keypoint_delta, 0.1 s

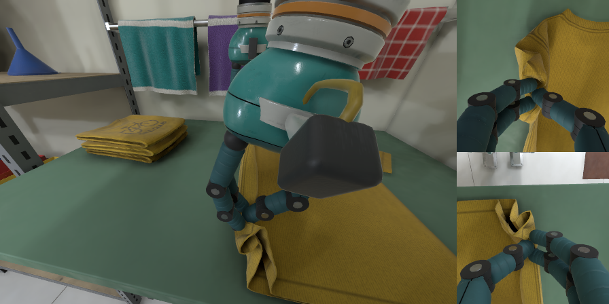R 18 141 115, -22 98 4, -96 -22 15, 0, tips 0 -7 145, 12 4 147, -12 1 146. L 49 89 377, 3 99 14, 100 -2 -9, 0, tips 0 7 145, 12 -4 147, -12 -4 146. Base. Head 10 30. Camera 1065, 0 50 87, 100 0 0

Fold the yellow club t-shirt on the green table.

R513501498489499502489497501t500522487i500482490m500485492 L522499493504499504496499509t500478487i500518490m500517491 B500500500
